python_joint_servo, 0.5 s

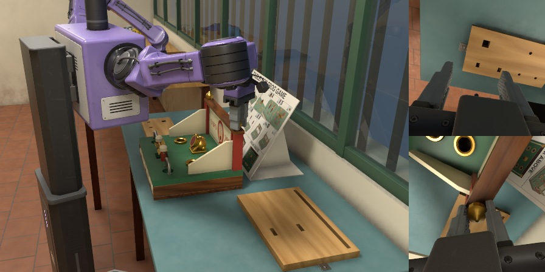R joints 143 73 39 135 -50 -97 -27, 368 -265 217, 0 0 -100, 93 36 0, 27. L joints 165 49 -6 123 -47 -60 31, 401 370 171, 0 0 -100, -20 -98 0, 69. Torso joints 787. Base. Camera -299 -1202 653, 47 80 -38, 86 -50 0
right.servo_j([2.504, 1.266, 0.677, 2.351, -0.876, -1.693, -0.477])
right.gripper.move(0.027)
left.servo_j([2.884, 0.861, -0.104, 2.140, -0.820, -1.056, 0.547])
left.gripper.move(0.069)
torso.move(0.787)
base.move(0.000, 0.000, 0.000)

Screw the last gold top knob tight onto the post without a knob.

right.servo_j([2.665, 1.188, 0.510, 2.362, -0.858, -1.596, 0.678])
right.gripper.move(0.024)
left.servo_j([2.889, 0.861, -0.107, 2.141, -0.818, -1.058, 0.546])
torso.move(0.786)
